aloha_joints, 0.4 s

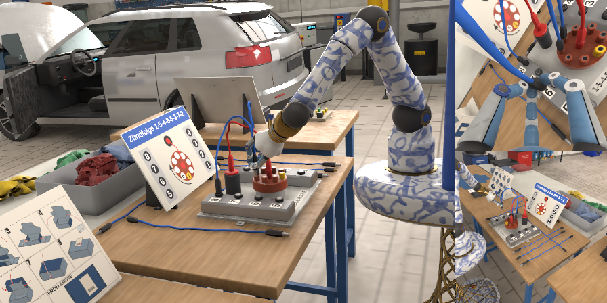R joints -56 24 -8 113 -64 48 -82, 501 241 1013, 68 -30 -67, -72 -11 -68, 7, tips 0 -5 146, 21 12 145, -5 4 147. Torso joints 543. Base. Camera -46 1557 1496, 41 -86 -30, -91 -40 -9
[-0.985, 0.425, -0.145, 1.977, -1.125, 0.835, -1.434, 0.05, 0.000, -0.005, 0.146, 0.021, 0.012, 0.145, -0.005, 0.004, 0.147, 0.543, 0.000, 0.000, 0.000]

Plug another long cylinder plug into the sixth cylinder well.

[-1.022, 0.553, -0.198, 2.067, -1.351, 0.761, -1.164, 0.13, 0.000, 0.018, 0.130, -0.006, -0.004, 0.129, 0.024, -0.014, 0.121, 0.543, 0.000, 0.000, 0.000]
